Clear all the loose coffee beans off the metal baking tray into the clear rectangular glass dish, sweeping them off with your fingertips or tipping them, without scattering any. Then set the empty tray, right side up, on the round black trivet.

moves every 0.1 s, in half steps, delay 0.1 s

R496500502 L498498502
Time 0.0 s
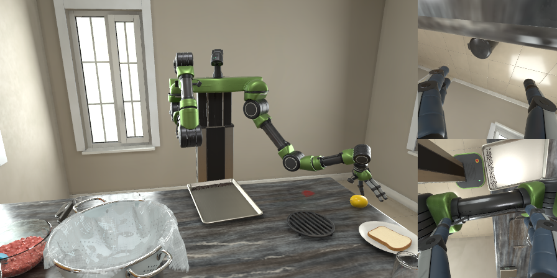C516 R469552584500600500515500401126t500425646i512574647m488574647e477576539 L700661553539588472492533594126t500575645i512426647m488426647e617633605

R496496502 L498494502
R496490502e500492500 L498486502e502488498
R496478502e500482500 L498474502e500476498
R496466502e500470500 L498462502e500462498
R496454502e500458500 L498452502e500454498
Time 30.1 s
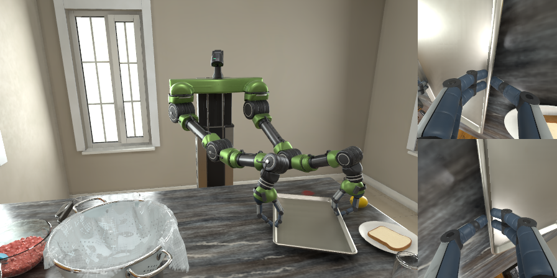C516 R560650480526594476592469478003t500493644i512513646m488513646e511600559 L632650496458591492589539479003t500513643i512493646m488492646e602619578

Rt500518490i500489495m500488494 Lt500484493i500513494m500512495
Rt500514493i500492497m500491496 Lt500488495i500510495m500509496
Rm500490496 Lt500486494m500510496
Rt500510495i500493498m500492497 Lt500489495i500509496m500508496
Rt500504498i500498499m500497499 Lt500496499i500503499m500503499
Rt500499500i500501500m500501500 Lt500501500i500499500m500499500
Rt500498500i500502500m500502500 Lt500502500i500498500m500498500
Rt500497500i500503500m500503500 Lt500503500i500497500m500497500
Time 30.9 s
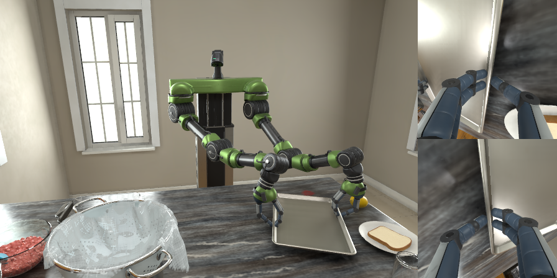C516 R560650480525594476592469477006t500492644i512515646m488515646e511600560 L632650496458591492589539478006t500514644i512491646m488491646e603619578

Rt500496500i500504500m500504500 Lt500504500i500496500m500496500
Rt500486501i500508500m500508500 L498498502t500511501i500487500m500488500
Ri500505500m500506500 Lt500509501
Ri500504500 Lt500505501m500491500
Rm500501500
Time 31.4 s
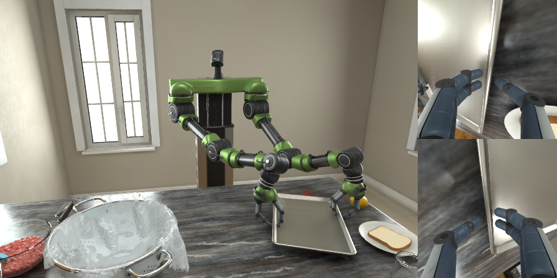C516 R560650480525594476592469477024t500480645i512522647m488522646e511600560 L632650495458591492589539478025t500523644i512481646m488482646e603619578

Lt500499501
hold
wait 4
R494498505 L496496502
R493496507 L496494504
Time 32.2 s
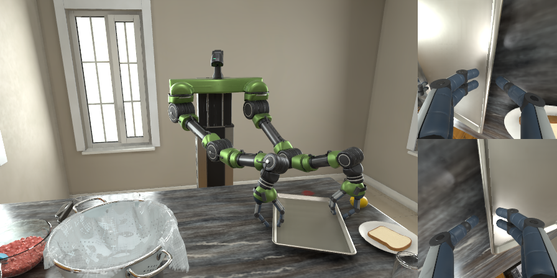C516 R560650480525594476592469477029t500476645i512523647m488523646e511600560 L632650496458591492589539478029t500524645i512477646m488477646e603619578

hold
hold
L496498502
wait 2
R496480504489500491500t500493500i500506500m500506500 L500478504496500498500t500506500i500494500m500494500
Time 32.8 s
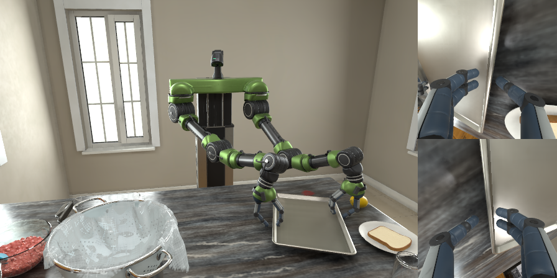C516 R559650480525594476592469477029t500476645i512523647m488523646e510601560 L632650496458591492589539478029t500524645i512477646m488477646e602619578

R493462507476500485500t500490500i500510500m500510500 L505456508492500497500t500511500i500490500m500490500
R491452509470500481500t500491500 L513434523489500495500
R489450511472500481500 L518422538489500495500t500506500
R491452511474500481500 L524418550489500495500
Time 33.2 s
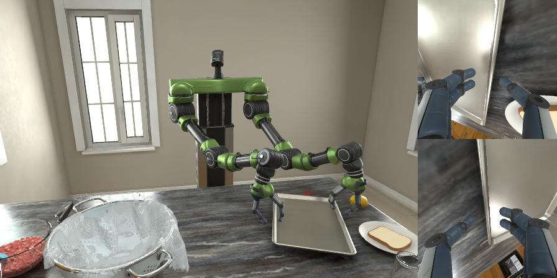C516 R559645481532588466590460481045t500468645i512531647m488531647e507612564 L633644497460591489590537477046t500532646i512469646m488470647e603620579

R491456511474500483500 L526418553490500497500
R491456509474500483500 L526418553492500497500
R491458509476500485500 L524422550492502497500
R493470507483500488500 L514444535
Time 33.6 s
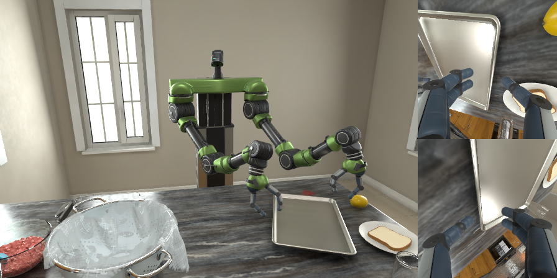C516 R558636482541577452585448489049t500466645i512533647m488533647e504622570 L638629506462591483591533475050t500534646i512467646m488467646e607621582

hold
R498496502498500498500
hold
hold
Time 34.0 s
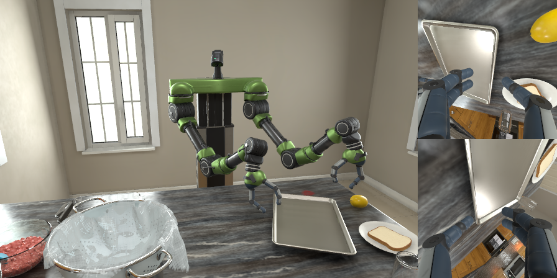C516 R557632483545571446582443493049t500466645i512533647m488533647e502625572 L640622510463591481591531473050t500534646i512467646m488467646e609620582

hold
hold
hold
L498498502
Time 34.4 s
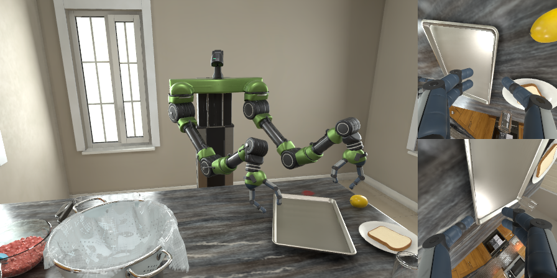C516 R557633482545572447582443493049t500466645i512533647m488533647e502625572 L640622510463591481591531473050t500534646i512467646m488467646e609620582

hold
hold
hold
hold
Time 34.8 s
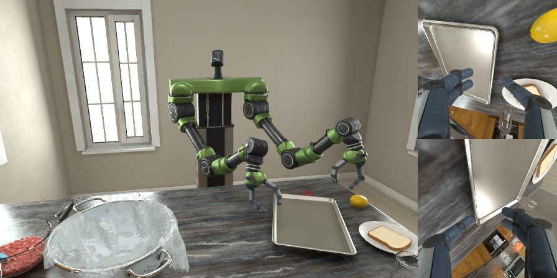C516 R557633482545572447582443493049t500466645i512533647m488533647e502625572 L640622510463591481591531473050t500534646i512467646m488467646e609620582

done
